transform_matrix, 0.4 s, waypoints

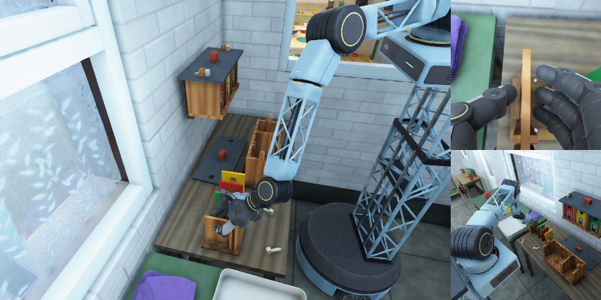R 764 480 149, 61 -11 -79, -15 -99 2, 22, tips 0 -24 175, 30 20 178, 0 21 178, -30 21 178. Base. Camera 675 1053 923, 9 -79 -61, -99 -12 0
matrix: 0.779 -0.153 0.608 0.764 -0.108 -0.988 -0.110 0.480 0.618 0.020 -0.786 0.149; gripper: 0.022; thumb: 0.000 -0.024 0.175; index: 0.030 0.020 0.178; middle: 0.000 0.021 0.178; ring: -0.030 0.021 0.178
base: 0.000 0.000 0.000

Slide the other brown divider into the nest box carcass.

gripper: 0.009; thumb: 0.000 -0.017 0.175; index: 0.030 0.012 0.178; middle: 0.000 0.013 0.178; ring: -0.030 0.013 0.178
